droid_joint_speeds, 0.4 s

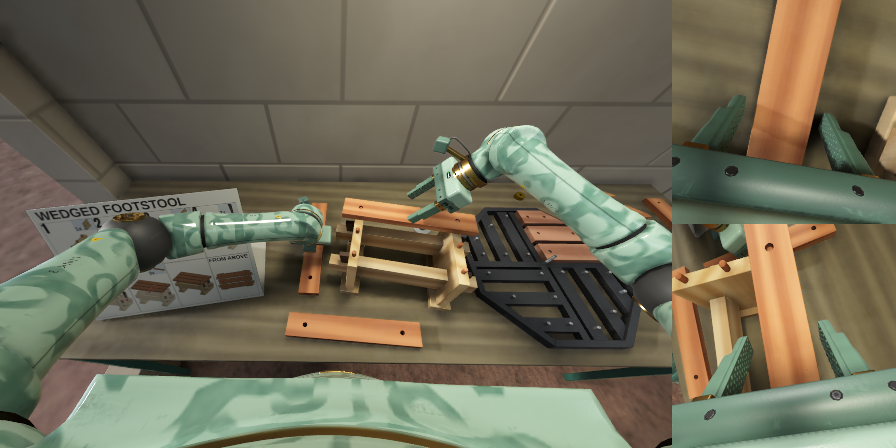R joints 53 46 -48 98 115 -90 -17, 489 -176 210, 8 58 -81, 99 -16 -1, 68. L joints 63 21 -95 85 61 -78 99, 501 79 21, 38 0 -93, -2 -100 0, 76. Torso joints 408. Base. Camera 118 2 618, 61 2 -80, 3 -100 0

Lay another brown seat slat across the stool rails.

[0.00, 0.00, 0.00, 0.00, 0.00, 0.00, 0.00, 0.38, 0.00, 0.00, 0.00, 0.00, 0.01, 0.00, -0.01, 0.59, 0.000, 0.000, 0.000, 0.000]
